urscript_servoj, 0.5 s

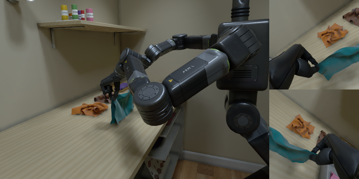R joints 95 34 -102 110 48 -70 88, 514 -81 941, 5 7 -100, 100 -1 5, 0, tips 15 38 125, 17 52 126, 7 45 63, -10 43 56, -22 42 51. L joints 54 39 -50 112 36 -84 55, 519 152 938, 5 -11 -99, -100 0 -5, 0, tips 15 -36 125, 17 -49 125, 6 -45 63, -10 -43 56, -22 -42 51. Torso joints 295. Base. Camera 84 926 1191, 37 -90 -24, -93 -38 -2
servoj([1.6578, 0.6002, -1.7752, 1.9167, 0.8382, -1.2158, 1.5431]) # right
rq_move(255) # right
set_thumb([0.015, 0.038, 0.125]) # right
set_index([0.017, 0.052, 0.126]) # right
set_middle([0.007, 0.045, 0.063]) # right
set_ring([-0.010, 0.043, 0.056]) # right
set_little([-0.022, 0.042, 0.051]) # right
servoj([0.9418, 0.6842, -0.8722, 1.9541, 0.6356, -1.4646, 0.9631]) # left
rq_move(255) # left
set_thumb([0.015, -0.036, 0.125]) # left
set_index([0.017, -0.049, 0.125]) # left
set_middle([0.006, -0.045, 0.063]) # left
set_ring([-0.010, -0.043, 0.056]) # left
set_little([-0.022, -0.042, 0.051]) # left
set_torso([0.295])
set_base([0.000, 0.000, 0.0000])

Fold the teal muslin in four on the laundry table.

servoj([1.7420, 0.7002, -1.7609, 2.0745, 0.8875, -1.2854, 1.5500]) # right
set_thumb([0.019, 0.071, 0.111]) # right
set_index([0.023, 0.020, 0.109]) # right
set_middle([0.007, 0.044, 0.063]) # right
set_little([-0.021, 0.041, 0.052]) # right
servoj([1.0002, 0.6508, -0.8725, 2.0966, 0.6324, -1.6508, 1.0435]) # left
set_thumb([0.018, -0.066, 0.111]) # left
set_index([0.023, -0.021, 0.109]) # left
set_middle([0.006, -0.045, 0.062]) # left
set_ring([-0.010, -0.042, 0.056]) # left
set_little([-0.021, -0.042, 0.051]) # left
set_torso([0.296])
set_base([0.000, 0.000, -0.0001])
